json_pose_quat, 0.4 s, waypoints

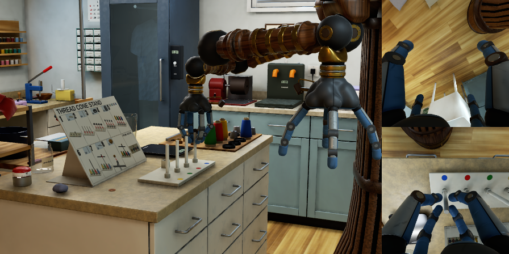R 607 17 971, 0 5 -100, 84 54 3, 28, tips 0 -24 179, 24 0 179, 0 24 179, -24 0 179. L 150 747 1098, 0 0 -100, 0 -100 0, 195, tips 0 110 179, 110 0 179, 0 -110 179, -110 0 179. Base. Camera 248 2052 1376, 18 -97 -17, -98 -18 0
{"right": {"position": [0.607, 0.017, 0.971], "rotation": [0.015, -0.481, -0.876, -0.023], "gripper": 0.028, "thumb": [0.000, -0.024, 0.179], "index": [0.024, 0.000, 0.179], "middle": [0.000, 0.024, 0.179], "ring": [-0.024, 0.000, 0.179]}, "left": {"position": [0.150, 0.747, 1.098], "rotation": [0.000, 1.000, 0.000, -0.001], "gripper": 0.195, "thumb": [0.000, 0.110, 0.179], "index": [0.110, 0.000, 0.179], "middle": [0.000, -0.110, 0.179], "ring": [-0.110, 0.000, 0.179]}, "base": [0.000, 0.000, 0.000]}

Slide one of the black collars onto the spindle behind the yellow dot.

{"right": {"position": [0.606, 0.013, 1.001], "thumb": [0.000, -0.023, 0.179]}}
